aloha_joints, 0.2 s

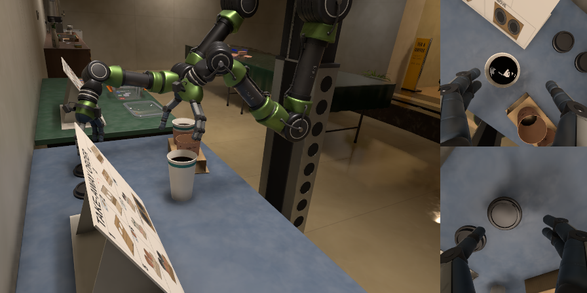R joints -5 35 67 28 -72 131, 716 -115 93, 3 -2 -100, -61 -79 0, 97, tips 0 -58 146, 12 57 147, -12 56 147. L joints -10 1 134 19 -93 129, 499 143 206, 32 17 -93, 48 -88 0, 109, tips 0 64 145, 12 -62 147, -12 -62 147. Torso joints 615. Base. Camera 838 916 520, -49 -78 -39, -86 51 6
[-0.175, 0.014, 2.330, 0.333, -1.618, 2.252, 0.87, 0.000, 0.064, 0.145, 0.012, -0.062, 0.147, -0.012, -0.062, 0.147, -0.094, 0.604, 1.162, 0.490, -1.264, 2.282, 0.77, 0.000, -0.058, 0.146, 0.012, 0.057, 0.147, -0.012, 0.056, 0.147, 0.615, 0.000, 0.000, 0.000]

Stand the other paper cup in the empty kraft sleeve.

[-0.085, -0.020, 2.305, 0.377, -1.581, 2.174, 0.87, 0.000, 0.064, 0.145, 0.012, -0.063, 0.147, -0.012, -0.063, 0.147, -0.111, 0.673, 0.967, 0.515, -1.152, 2.272, 0.78, 0.000, -0.058, 0.146, 0.012, 0.057, 0.146, -0.012, 0.057, 0.146, 0.615, 0.000, 0.000, 0.000]
